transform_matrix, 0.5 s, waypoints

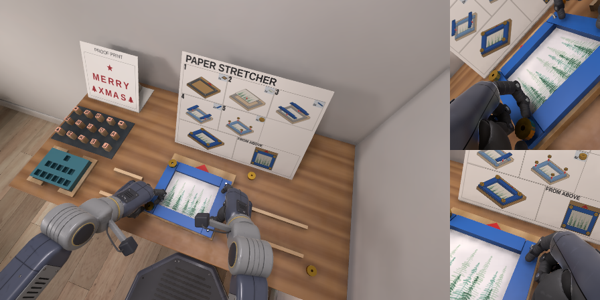R 406 -60 846, 0 43 -90, 100 -3 -1, 48, tips 16 4 124, 15 90 124, 6 43 74, -10 40 66, -22 39 59. L 337 129 833, 0 0 -100, -97 25 0, 12, tips 7 -28 106, 28 -66 108, 7 -45 70, -10 -41 62, -22 -40 56. Base. Camera 261 -104 1470, 45 12 -88, 33 -94 4
right matrix: 0.027 1.000 0.002 0.406 0.903 -0.025 0.430 -0.060 0.429 -0.010 -0.903 0.846; gripper: 0.048; thumb: 0.016 0.004 0.124; index: 0.015 0.090 0.124; middle: 0.006 0.043 0.074; ring: -0.010 0.040 0.066; little: -0.022 0.039 0.059
left matrix: -0.248 -0.969 -0.001 0.337 -0.969 0.248 0.000 0.129 0.001 0.001 -1.000 0.833; gripper: 0.012; thumb: 0.007 -0.028 0.106; index: 0.028 -0.066 0.108; middle: 0.007 -0.045 0.070; ring: -0.010 -0.041 0.062; little: -0.022 -0.040 0.056
base: 0.000 0.000 0.000

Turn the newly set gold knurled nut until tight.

right matrix: 0.029 1.000 -0.008 0.403 0.905 -0.023 0.425 -0.059 0.424 -0.019 -0.905 0.838; gripper: 0.051; thumb: 0.013 0.001 0.124; index: 0.014 0.091 0.124; middle: 0.006 0.043 0.075; little: -0.022 0.039 0.060
left matrix: -0.248 -0.969 -0.002 0.338 -0.969 0.248 -0.001 0.129 0.002 0.002 -1.000 0.833; gripper: 0.000; thumb: 0.019 -0.034 0.104; index: 0.019 -0.059 0.106; middle: 0.007 -0.045 0.069; little: -0.021 -0.041 0.055
